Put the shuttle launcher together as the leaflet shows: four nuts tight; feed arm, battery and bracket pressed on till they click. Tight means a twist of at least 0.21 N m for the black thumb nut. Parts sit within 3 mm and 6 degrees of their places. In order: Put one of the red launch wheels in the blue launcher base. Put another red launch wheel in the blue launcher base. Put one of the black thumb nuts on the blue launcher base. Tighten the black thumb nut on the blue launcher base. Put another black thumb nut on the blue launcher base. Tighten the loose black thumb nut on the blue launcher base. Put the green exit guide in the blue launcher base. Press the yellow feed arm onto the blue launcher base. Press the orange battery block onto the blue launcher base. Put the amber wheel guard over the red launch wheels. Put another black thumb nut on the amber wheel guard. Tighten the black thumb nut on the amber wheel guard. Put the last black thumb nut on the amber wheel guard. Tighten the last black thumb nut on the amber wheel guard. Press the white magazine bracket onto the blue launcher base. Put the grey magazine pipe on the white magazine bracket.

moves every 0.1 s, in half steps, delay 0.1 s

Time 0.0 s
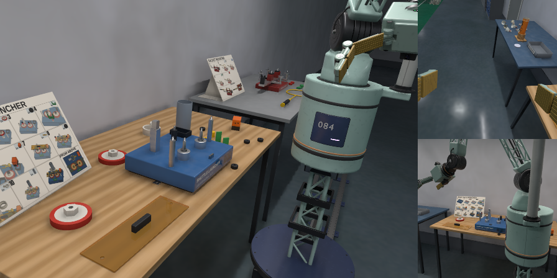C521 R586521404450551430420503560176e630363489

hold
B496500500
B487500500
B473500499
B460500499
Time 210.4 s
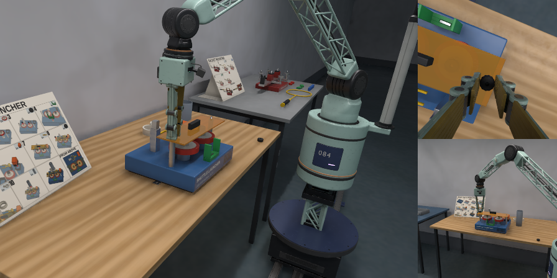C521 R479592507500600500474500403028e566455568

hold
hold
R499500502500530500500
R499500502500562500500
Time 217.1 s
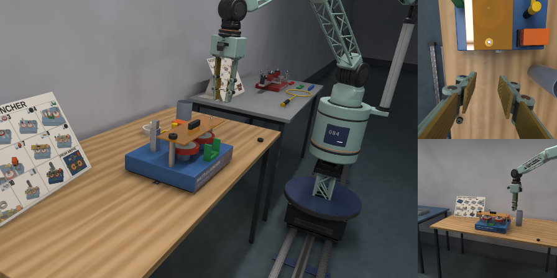C521 R521578592500600500418500557045e611451654

hold
hold
hold
hold
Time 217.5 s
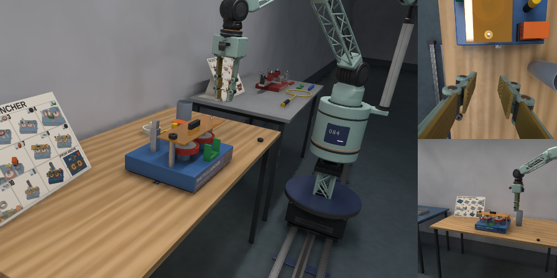C521 R523578595500600500418500557045e613451659

hold
hold
R502502501500494500503
R505504503500486500500
R508506506500474500500
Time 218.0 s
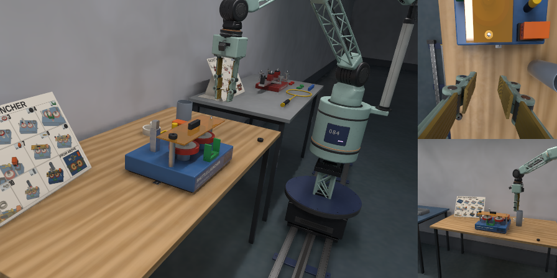C521 R523578595500600500417500556047e613451658

R512508511500462500500
R518512513500448500500
R521516515500440500500
R523518516500434500500
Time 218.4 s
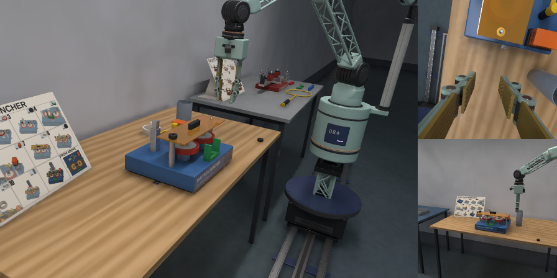C521 R525580597500600500405500532048e614449659

R523518516500430500500
R525518517500430500500
R525518517501430498500
R525518517501430498500
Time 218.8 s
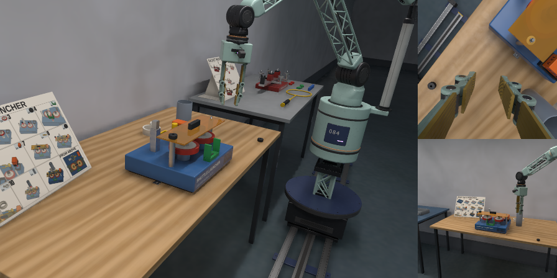C521 R530584600499600500401499488048e617446661

R521518515500430500500
R524518519500430500500
R522518518501430498500
R523520516501430498500
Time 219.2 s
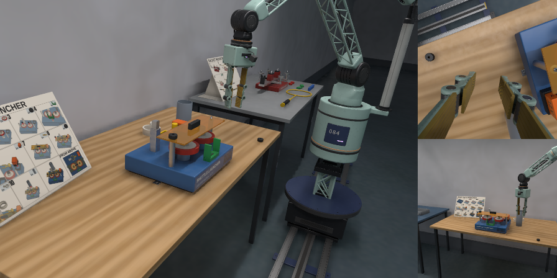C521 R535588604499600499423499436048e619443663

R523518516501430498500
R525518517500430500500
R522518518500430500500
R525518517502430501500
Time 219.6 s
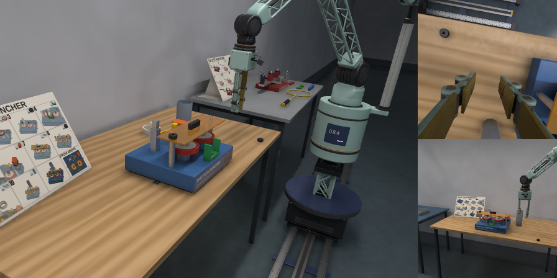C521 R540592607500600499465499406048e620441664

R523518516502430501500
R525518517501430498500
R524520519501430498500
R525518517501430498500
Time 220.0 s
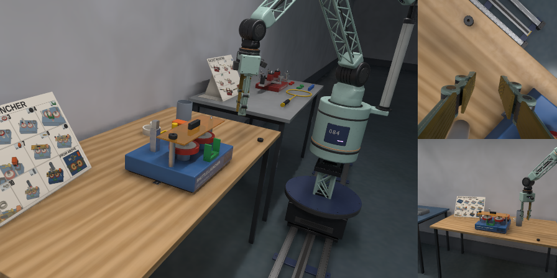C521 R545596611499600500516500401048e622439665

R525518517500430500500
R522518518500430500500
R523518516500430500500
R523518516503430499500
